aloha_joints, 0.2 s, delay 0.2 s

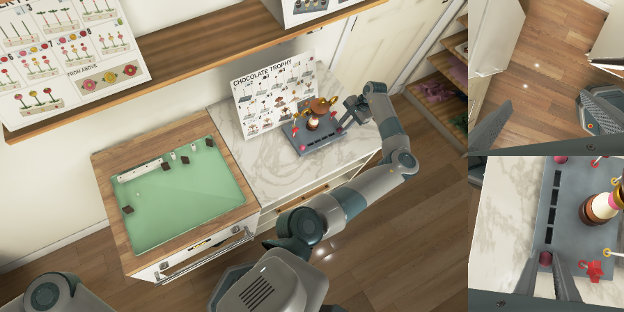R joints 107 123 -103 68 -86 91 68, 89 -863 912, 16 17 -97, 85 -53 4, 24. L joints 99 -6 90 91 81 91 95, 560 554 1071, 0 0 -100, 0 -100 0, 128. Torso joints 733. Base. Camera 119 8 2063, 25 -38 -89, -85 -52 -2
[1.734, -0.113, 1.565, 1.588, 1.409, 1.592, 1.663, 1.00, 1.873, 2.151, -1.790, 1.191, -1.504, 1.588, 1.184, 0.18, 0.733, 0.000, 0.000, 0.000]

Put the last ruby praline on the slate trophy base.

[1.734, -0.113, 1.565, 1.588, 1.409, 1.592, 1.664, 1.00, 1.874, 2.148, -1.793, 1.187, -1.503, 1.589, 1.184, 0.26, 0.733, 0.000, 0.000, 0.000]
